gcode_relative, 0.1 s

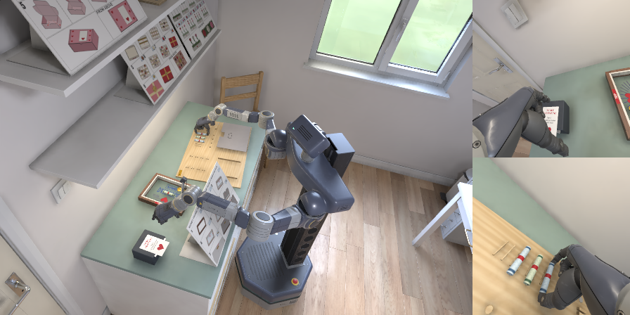R 389 -710 23, 0 0 -100, 92 -39 0, 41, tips 15 8 124, 15 84 125, 7 43 67, -10 41 60, -21 41 54. L 692 41 202, 1 -14 -99, -100 8 -2, 64, tips 15 7 125, 15 -101 125, 6 -44 74, -9 -40 66, -21 -40 60. Base. Camera 694 877 1422, -24 -67 -70, -96 25 9

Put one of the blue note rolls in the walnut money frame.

T1 G91 G1 X0.0 Y0.0 Z4.0 A0.0 B0.0 C0.0 S25.9
T1 M100 (middle) 0.0 0.0 -1.7
T1 M100 (ring) 0.1 1.0 -1.4
T1 M100 (little) 0.2 -0.2 -1.4
T2 G91 G1 X0.0 Y0.0 Z0.0 A0.0 B0.0 C0.0 S63.5
